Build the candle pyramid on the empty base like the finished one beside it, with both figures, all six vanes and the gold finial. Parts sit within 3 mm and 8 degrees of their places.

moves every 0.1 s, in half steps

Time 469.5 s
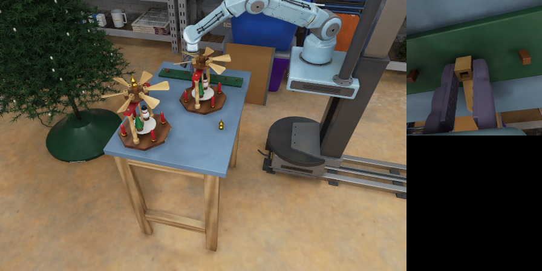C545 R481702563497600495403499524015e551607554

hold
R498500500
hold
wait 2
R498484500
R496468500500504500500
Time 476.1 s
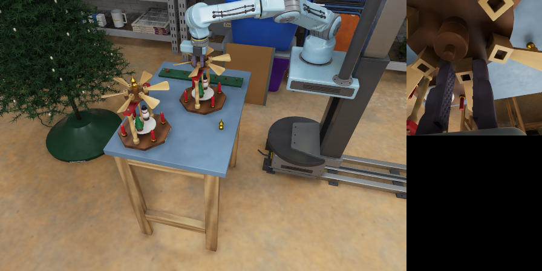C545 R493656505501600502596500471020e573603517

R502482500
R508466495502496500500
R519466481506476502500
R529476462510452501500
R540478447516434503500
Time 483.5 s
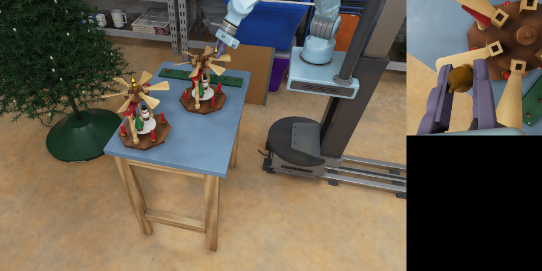C545 R504643506450582472451500587019e601565534

R455504566500502500500
R466502549
R476502532
R489502515
hold
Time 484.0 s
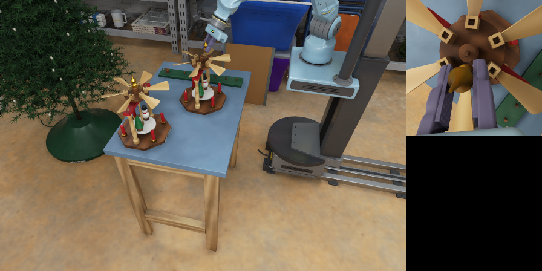C545 R495643518450582472452500588019e594566539

hold
hold
hold
R487500493502502500500
R475500488
R477508488502500500500
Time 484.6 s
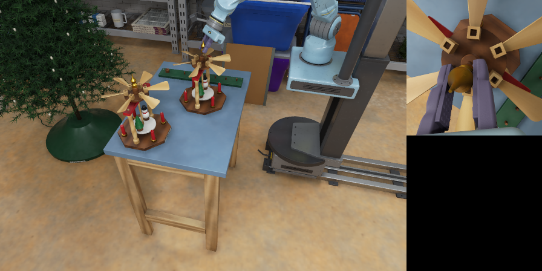C545 R492644516450582474453500588019e592568537

R488512497
R496508498
hold
R500500500
hold
R500502500
R500504500
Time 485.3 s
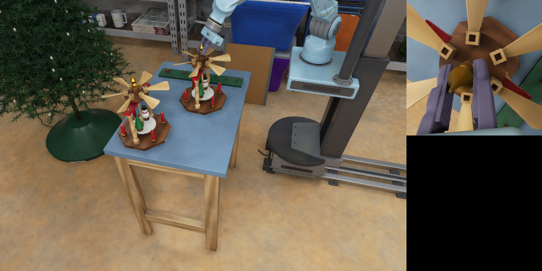C545 R491645516450582474452499588019e591569536

R500508500
R500510500
R500510500
R500508500
R500508500
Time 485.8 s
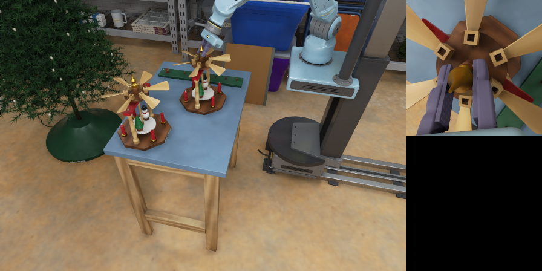C545 R491648516450582474452499588019e590570536

R500510500
R500510500
R500500500
hold
hold
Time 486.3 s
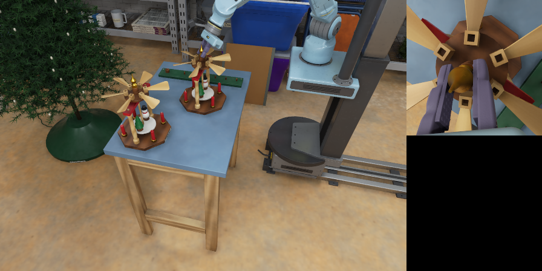C545 R491648516450582474452499588019e589570536

hold
hold
hold
R500500500500500500511
hold
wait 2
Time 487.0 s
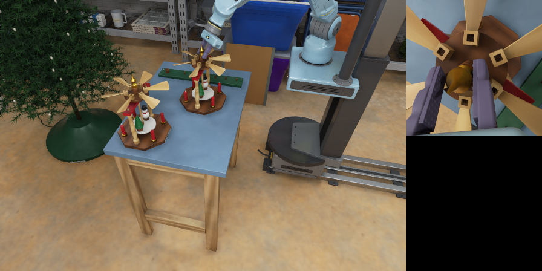C545 R491648516450582474452499588030e589570536

hold
hold
R500486504500500500516
R500470506
R502456504
R504450502
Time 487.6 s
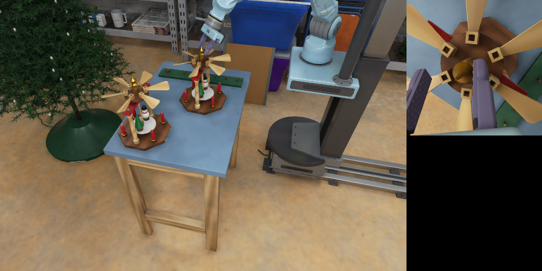C545 R491642517450582474452499588046e592568537

R504446504
R506444506
R511438511
R517428517
R518428521
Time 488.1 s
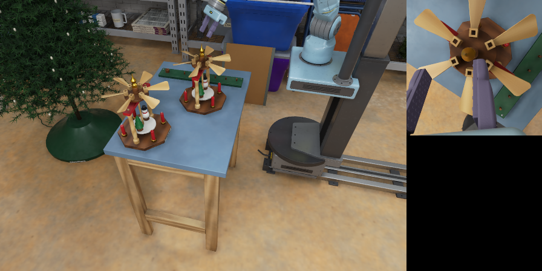C545 R495623520450582473452499588046e598563540

R515436519
R513452515
R509464511
R504482504
hold
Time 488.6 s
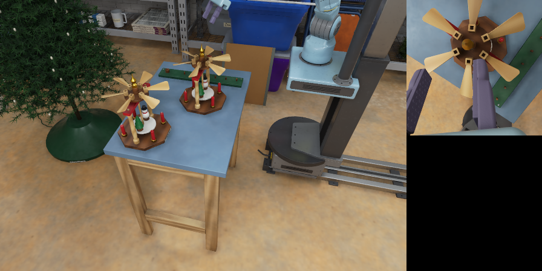C545 R497613523450582474452499588046e603559544

hold
hold
hold
hold
hold
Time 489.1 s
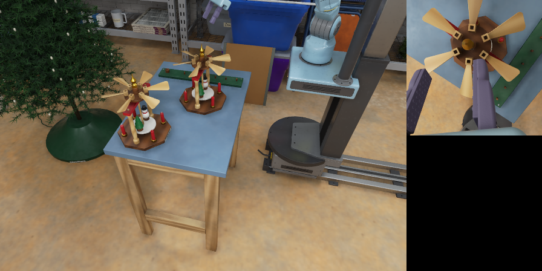C545 R497613523450582474452499588046e603559544

hold
hold
hold
hold
hold
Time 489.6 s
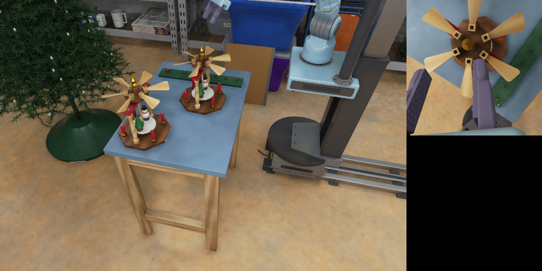C545 R497613523450582474452499588046e603559544

done
